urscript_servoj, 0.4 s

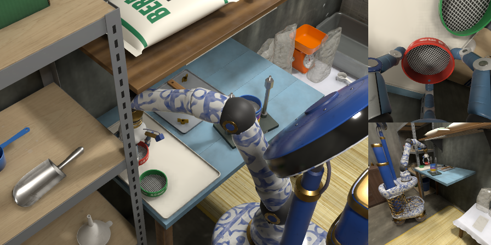R joints -13 22 4 87 -1 67 -66, 535 137 831, 6 2 -100, 12 99 3, 85, tips 0 -54 147, 43 24 146, -41 23 147. Torso joints 299. Base. Camera -276 771 2091, 46 -49 -74, -74 -68 0
servoj([-0.2184, 0.3894, 0.0778, 1.5246, -0.0254, 1.1670, -1.1509])
rq_move(103)
set_thumb([0.000, -0.054, 0.147])
set_index([0.043, 0.024, 0.146])
set_middle([-0.041, 0.023, 0.147])
set_torso([0.299])
set_base([0.000, 0.000, 0.0000])

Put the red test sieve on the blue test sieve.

servoj([-0.1016, 0.1404, 0.0210, 1.8011, 0.0069, 1.1559, -1.2038])
rq_move(129)
set_thumb([0.000, -0.036, 0.145])
set_index([0.018, 0.009, 0.140])
set_middle([-0.018, 0.010, 0.141])
set_base([0.000, 0.000, 0.0001])
